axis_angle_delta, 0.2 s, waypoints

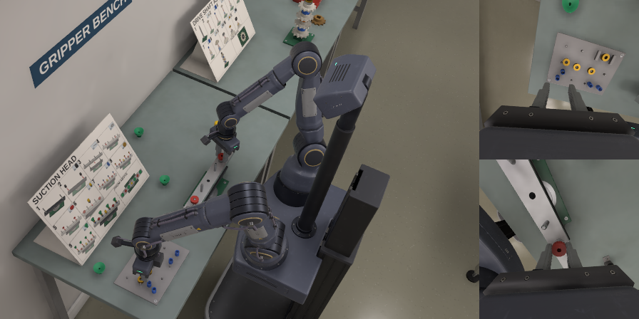R 348 -102 113, 0 -1 -100, 93 -36 1, 27. L 334 427 132, 0 0 -100, 18 -98 0, 37. Base. Camera -67 1016 1571, 19 -60 -77, -90 -43 12

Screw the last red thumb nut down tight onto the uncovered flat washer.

right position: 0.0 0.1 -0.5; gripper: 0.0
left position: 0.0 0.0 0.0
base: 0.0 0.0 0.0
